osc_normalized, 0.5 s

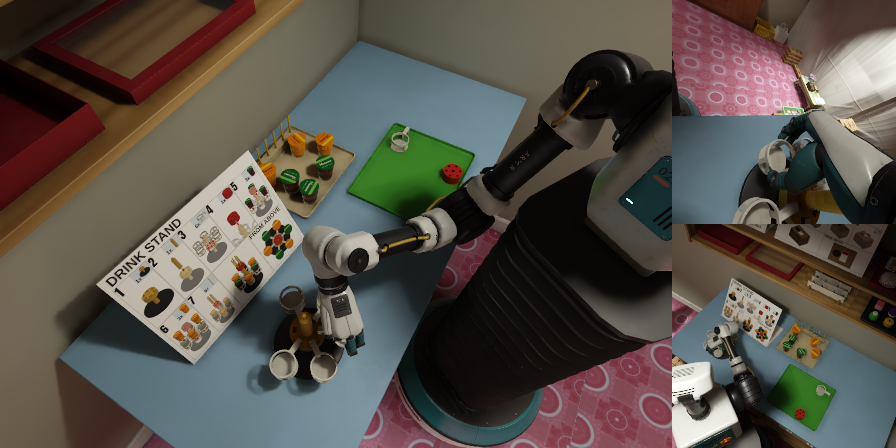R 482 -162 919, 1 0 -100, 20 98 1, 47, tips 16 14 124, 24 75 125, 6 77 125, -10 43 56, -22 41 51. Base. Camera 633 43 1745, -27 -46 -84, -87 50 0

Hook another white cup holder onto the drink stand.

[-0.008, -0.004, -0.036, 0.024, 0.043, 0.003, 0.33, 0.000, 0.000, 0.000, 0.000, 0.000, 0.000, 0.000, 0.000, 0.000, 0.000, 0.000, 0.000, 0.000, 0.000, 0.000, 0.000, 0.000, 0.000]
